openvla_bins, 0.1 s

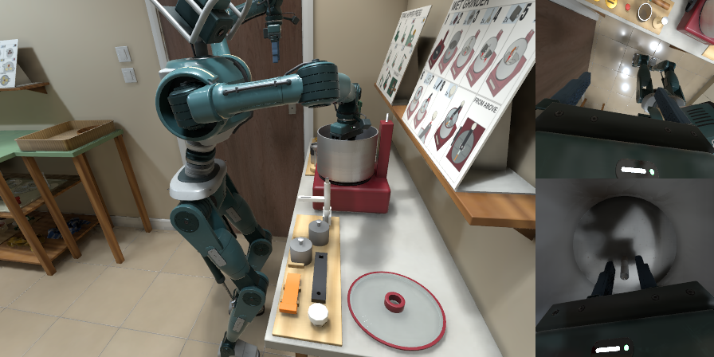R 264 -75 950, 8 89 46, -80 33 -50, 36. L 36 -496 1154, 8 89 45, -8 46 -88, 110. Base. Camera 551, -7 -89 -45

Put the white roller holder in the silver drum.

127 112 120 128 128 128 83 128 128 128 128 128 128 255 128 128 128
